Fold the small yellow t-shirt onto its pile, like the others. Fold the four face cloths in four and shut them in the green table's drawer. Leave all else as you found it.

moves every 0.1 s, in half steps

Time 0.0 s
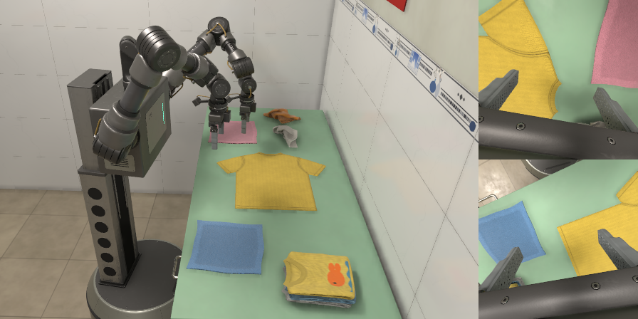C532 R486692588500600500515500599110e445592542 L514729687500600500515500599110e481629730

hold
E491498
E469492
E436483
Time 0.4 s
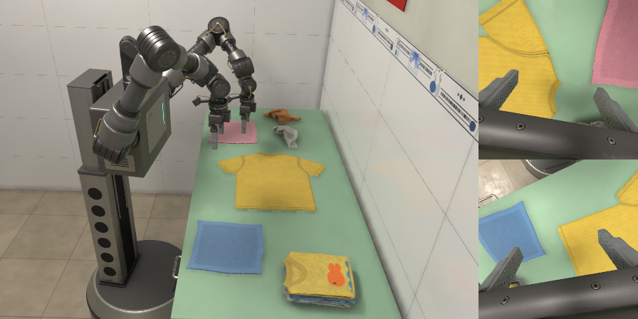C532 R486692588500600500515500599110e445592542 L514729687500600500515500599110e481629730

E401474
E373467
E356463
E354463
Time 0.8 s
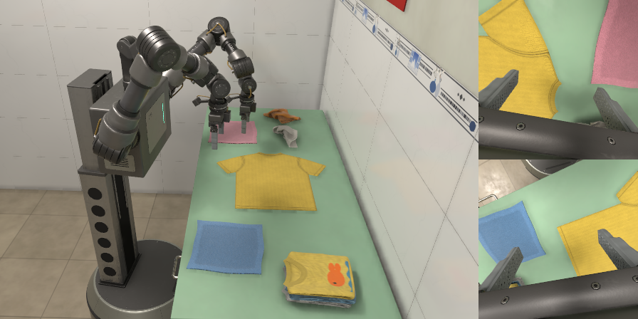C532 R486692588500600500515500599110e445592542 L514729687500600500515500599110e481629730

E364466
E387471
E422480
hold
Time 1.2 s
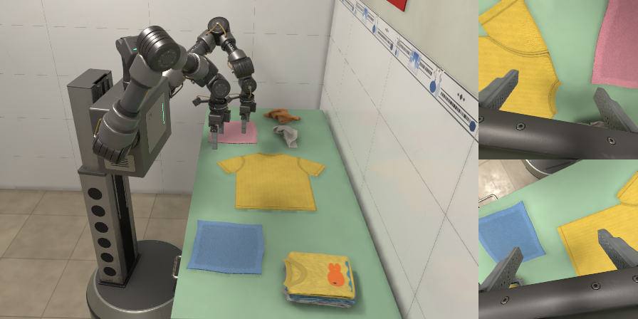C532 R486692588500600500515500599110e445592542 L514729687500600500515500599110e481629730

hold
hold
hold
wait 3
R500496500 L500496500
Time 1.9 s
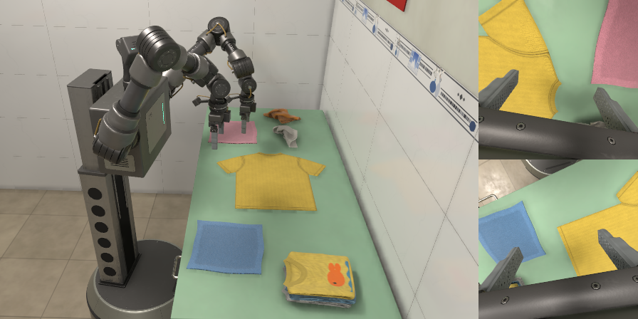C532 R486692588500600500515500599110e445592542 L514729687500600500515500599110e481629730

R500484500e500486500 L500484500e500486500
R500468500e500468500 L500468500e500468500
R498452499e498452499 L498452499e500452500
R498442499e496448499 L498442499e496446499
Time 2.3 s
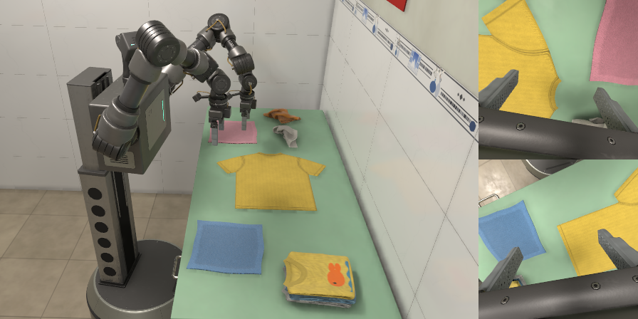C532 R486687588500600500515500599110e445587542 L514723687500600500515500599110e481624730

R498442499e494448498 L498440499e496446499
R500448500e498452499 L500448500e498450499
R500454500e500454500 L500452500e500452500
R500456500e503454500 L500456500e502456501
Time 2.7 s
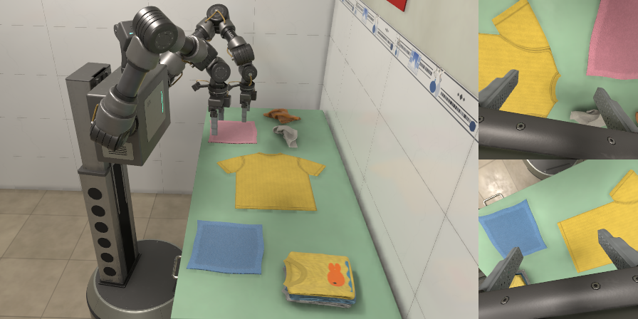C532 R486676588500600500515500599110e444578542 L514713687500600500515500599110e481614730

R500454500e500454500 L500454500e500454500
R498454499e500454500 L500456500e500454500
R500460500e503456502 L500460500e503456500
R498474499e509464502 L500472500e507468500
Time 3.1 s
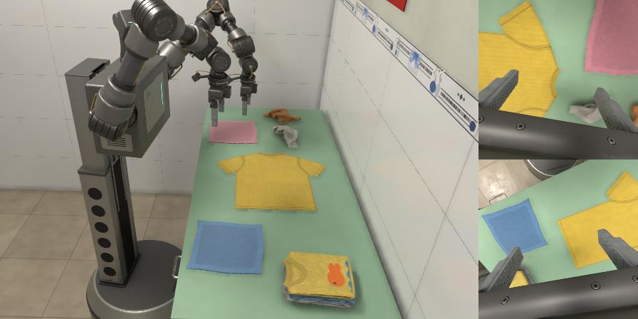C532 R486668588500600500515500599110e444569542 L514705687500600500515500599110e481605730

R500490500 L500488500
hold
hold
hold
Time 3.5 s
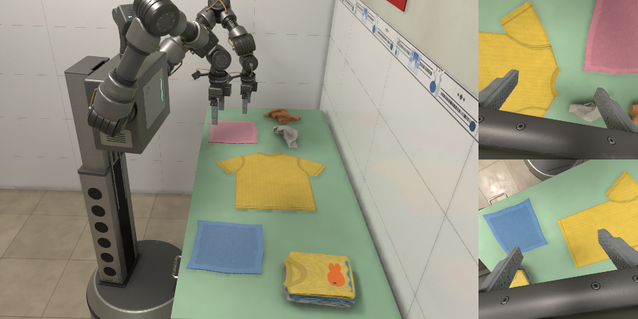C532 R486667588500600500515500599110e445567542 L515703687500600500515500599110e482603730

hold
hold
B508500505
B523500515
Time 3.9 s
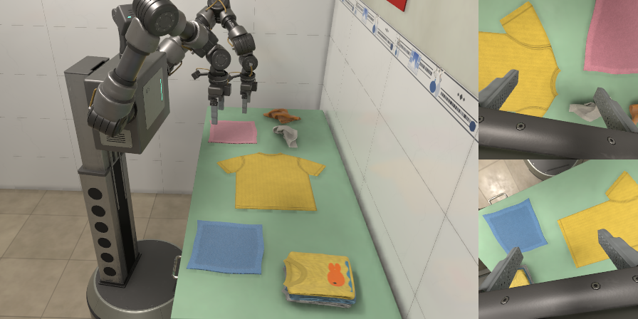C532 R486666588500600500515500599110e446567542 L514703687500600500515500599110e482603730

B539501527
B550502535
R516504502 B554502536
L503502503 B551502533
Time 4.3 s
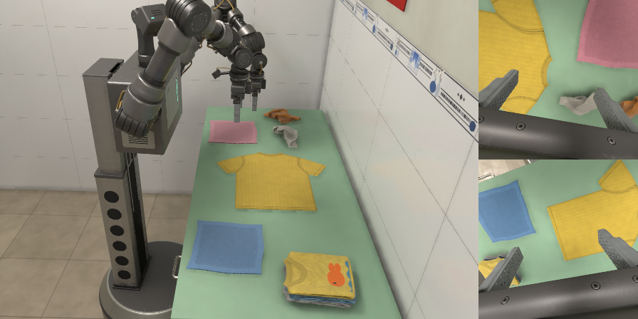C532 R508667594500600500506500600110e471567545 L527703696500600500506500600110e489603736

B540501526
B523500515
hold
hold
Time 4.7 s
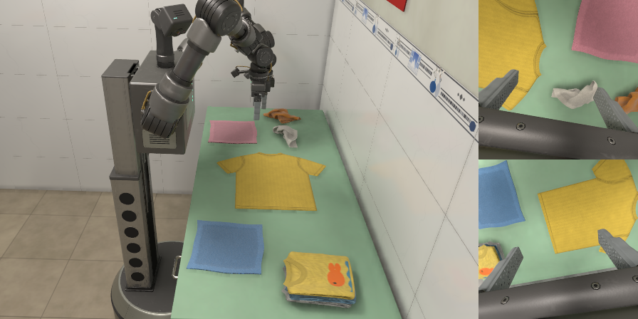C532 R521667599500600500501500600110e486567548 L534704702500600500501500600110e495603739

R490498496
R499500499
hold
hold
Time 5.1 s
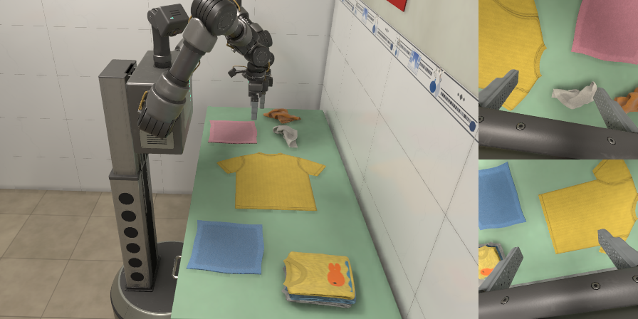C532 R519667599500600500501500600110e485567548 L533703701500600500501500600110e494603739

hold
hold
E502501
E518506
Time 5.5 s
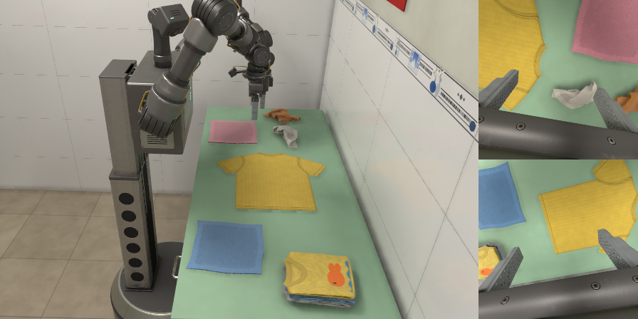C532 R519666598500600500501500600110e485567548 L533703701500600500501500600110e494603739

E547515
E583526
E612535
E628540
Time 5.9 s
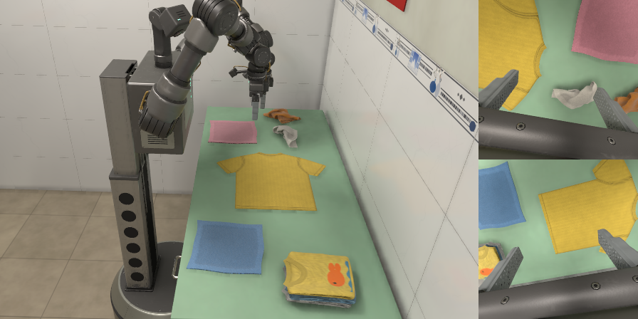C532 R519667599500600500501500600110e485567548 L533703701500600500501500600110e494603739

E625539
E604532
E569521
hold
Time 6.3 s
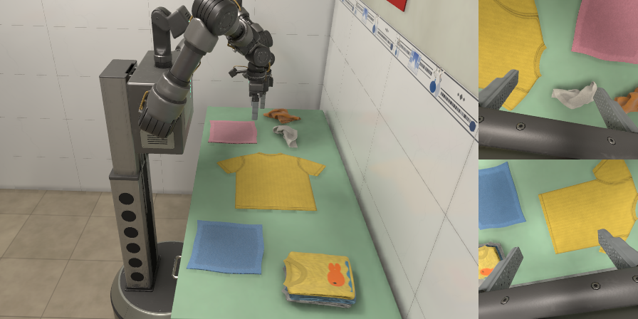C532 R519667599500600500501500600110e485567548 L533703701500600500501500600110e494603739

hold
hold
hold
hold
hold
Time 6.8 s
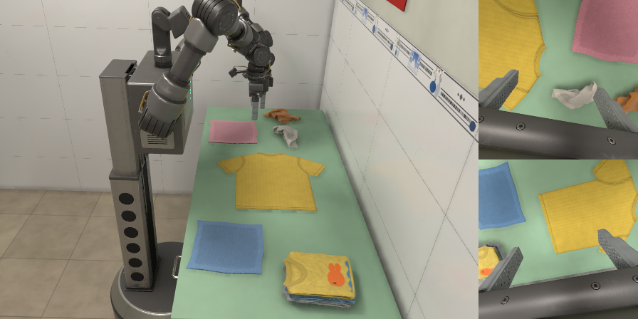C532 R519667599500600500501500600110e485567548 L533703701500600500501500600110e494603739

R496530494500516500493e532518490
R492560488500532500486e554532485
R490582482500542500500
R494582482500542500487
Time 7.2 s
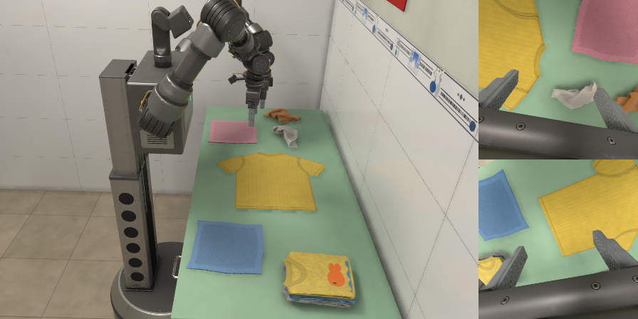C532 R518675597500600500517500599096e493571546 L533703701500600500501500600110e494603739

R492580484500544500500
R490580486500544500492
R488580484500544500500e546540513
R490582484500542500493e546542517
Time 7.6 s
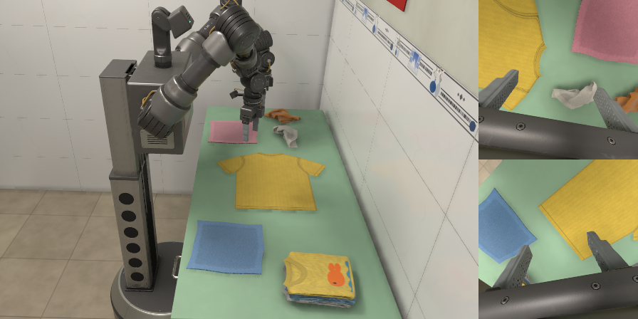C532 R516691594500600500545500589081e502579547 L533703701500600500501500600110e494603739

R492580484500542500500
R490582484500542500493e556558509
R490580484500544500500e556562507
R490580484500544500493e558572501
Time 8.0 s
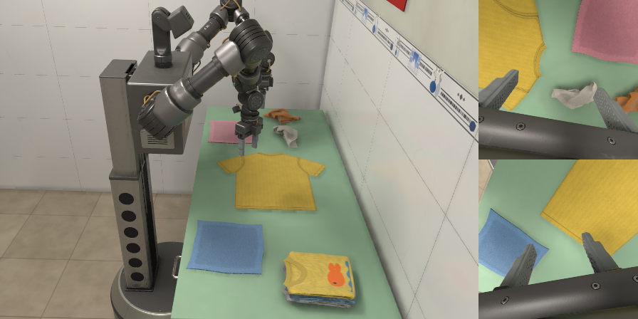C532 R514707591500600500568500573067e512589550 L533703701500600500501500600110e494603739

R492580484500542500500e558578499
R490580484500542500493e560590491
R490580484500542500500e556594489
R490580484500544498493e554602483
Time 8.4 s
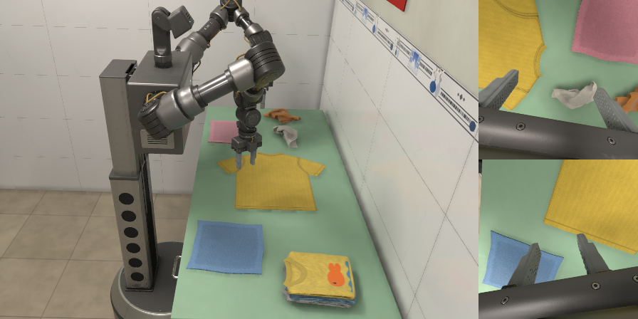C532 R513722588499600500586501552053e523605549 L533703701500600500501500600110e494603739

R492580484500542498500
R492580484500542500493e538600488
R490580484500542500500e534608480
R490580484500544500493e530612474
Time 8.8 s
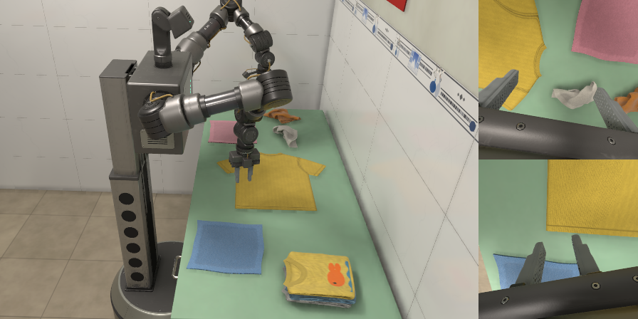C532 R511737585499600500597501525039e531625546 L533703701500600500501500600110e494603739

R490580484500544498500e522606478
R492576484500540500500e514604474
R494552490500526500500e508570478
Re502532492
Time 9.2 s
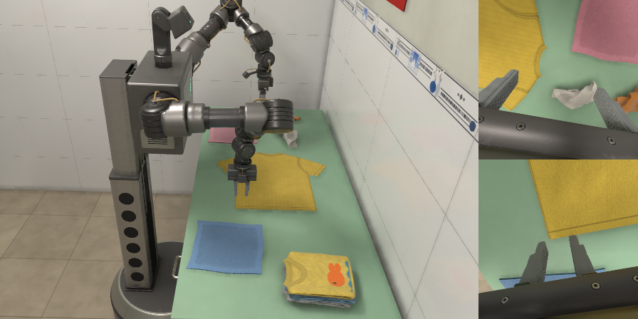C532 R510750583499600500600501502032e534644541 L533703701500600500501500600110e494603739

R500502500500502498500
hold
hold
L500500500
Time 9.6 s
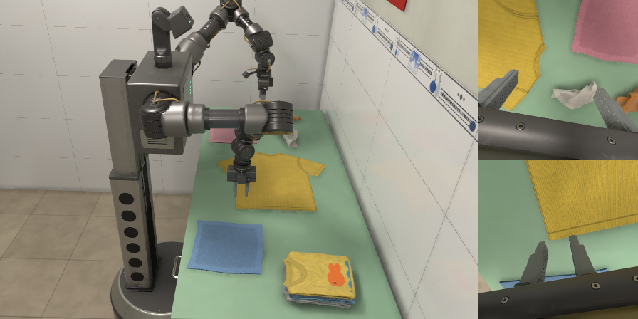C532 R509751583500600500600500499032e534644541 L533703701500600500501500600110e494603739

L500500504
L498498514500498498500
L494496524500496498500
L492496536502494496500e474496518
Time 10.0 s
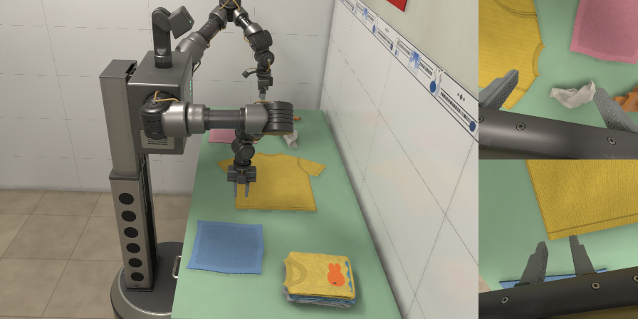C532 R509752582500600500600500499032e534644541 L533703704501600500500500600110e492604741

L489496546502492496500e466494522
L485496554502490496500e456496529
L481496558500488496500e448502535
L475500564500488494500e440506539
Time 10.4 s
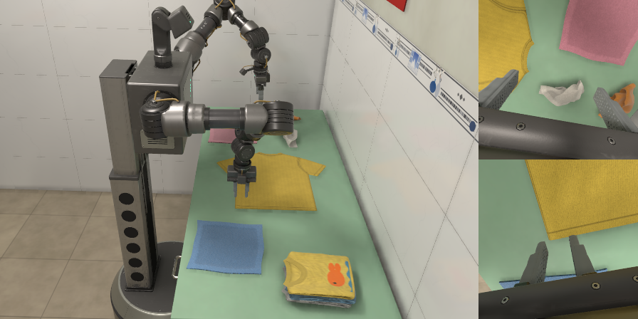C532 R509752582500600500600500499032e534644541 L530702713503600501494499600110e485603746

L469504568498488494500e435512543
L463510568498488494500e429518545
L457516565496488496500e429528545
L453526559494488496500e425538547
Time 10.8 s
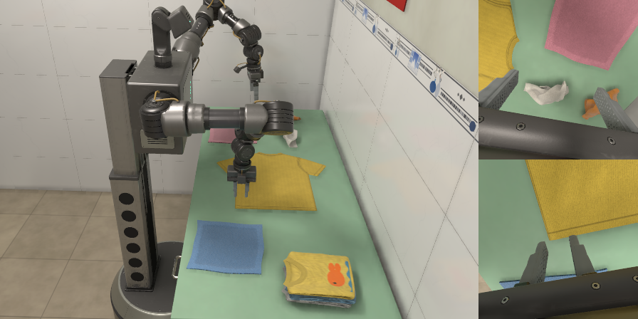C532 R509752583500600500600500499032e534644541 L524704726507600499486502599110e471607755

L449536549492488496500e425548547
L448546535490490496500e429558545
L448554521486494498500e433570543
L450564503484498498500e437582541
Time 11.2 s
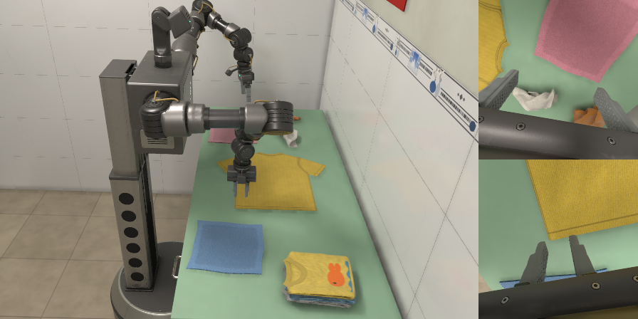C532 R509751583500600500600500499032e534644541 L515711733510599494480508598110e457618764

L454572485482502498500e446592535
L460578463480506498500e458602531
L467578442478510498500e474608522
L475578422476516498500e488616516
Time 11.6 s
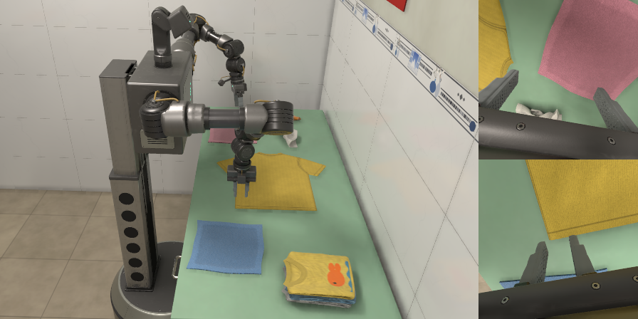C532 R509751583500600500600500499032e534644541 L506726728511597479483523596110e449636770

L483574404476522498500
L489568388476528496500e526616500
L492562378478534496500e542610491
L498550370480540494500e560600483
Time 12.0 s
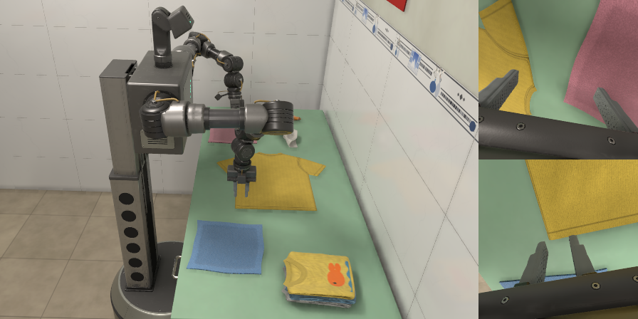C532 R509751583500600500600500499032e534644541 L503740708508592463500537593110e452658770

L500542364484544492500e580594473
L498530366486548490500e588576467
L496522372490552488500e597562459
L493514382494554486500e605544453
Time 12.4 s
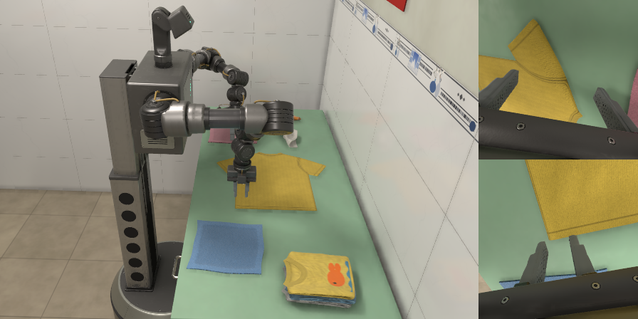C532 R509751583500600500600500499032e534644541 L503746686501588453526545586110e468674764

L491510396498556486500e609528449
L489506410500556486500e611510443
L491502426504556484500e607496441
L491502442508556482500e605482437
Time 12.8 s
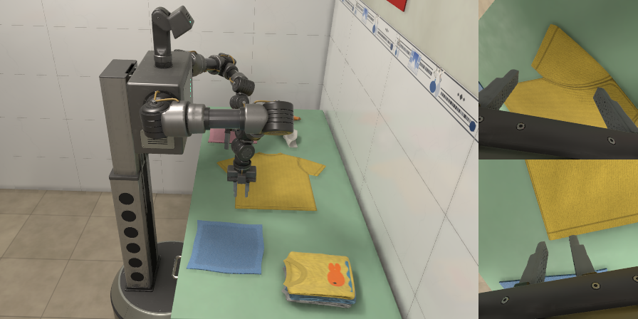C532 R509751582500600500600500499032e534644541 L502748665491589454563541566110e489677754

L491502458512554482500e599474435
L496502474516552484500e595460437
L500500488518550482500e587450437
L504498502520548482500e577444439
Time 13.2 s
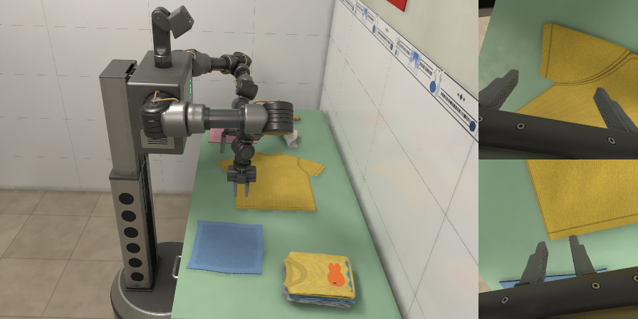C532 R509751582500600500600500499032e534644541 L501748659488593467586527543110e507670741

L508498512520544484500e565442441
L512496520522540486500e559438445
L516496526520534486500e547436447
L516494530520530486500e539440451
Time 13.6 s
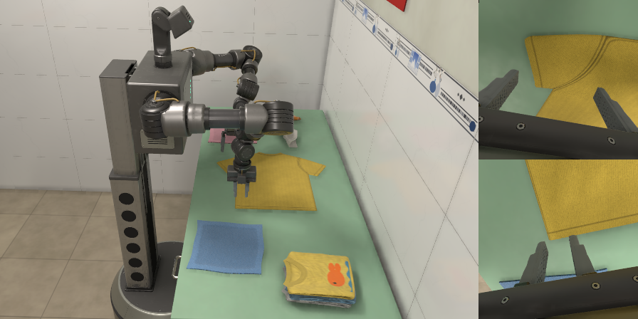C532 R509751582500600500600500499032e534644541 L503748661490598480596514523110e518659731

L516492530520528488500e535446458
L518490528518524488500e527454460
L518492526516520490500e522458464
L516492524512514492500e516464472
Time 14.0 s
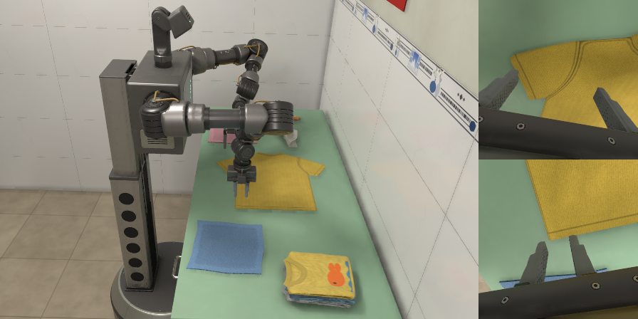C532 R509751582500600500600500499032e534644541 L506746668497600495600503505110e524650723

L512494520510512494500e512474478
L508494514506508496500e506480488
L504498506504504498500
hold
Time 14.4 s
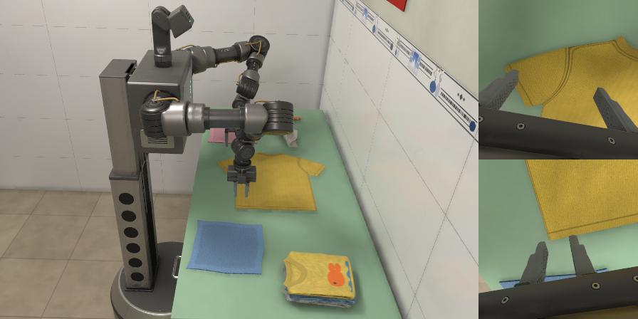C532 R509751582500600500600500499032e535644541 L508745670500600500600500499110e525645721

hold
L500500500
hold
L498500500500500500485
R500504500 L488508492
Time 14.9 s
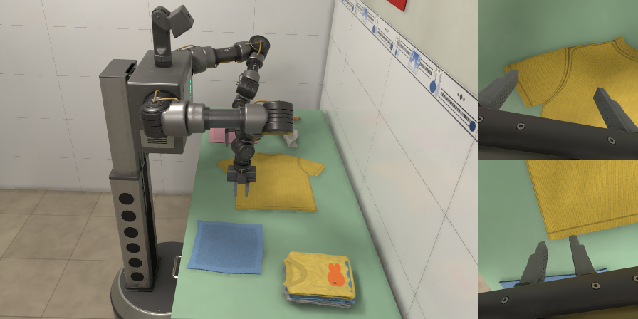C532 R509751582500600500600500499032e535644541 L508745670500600500600500499110e525645720

R500510500 L474518484500500500470
R498514500 L462528476
R498516500 L460528475500500500473
R498516500 L458530475
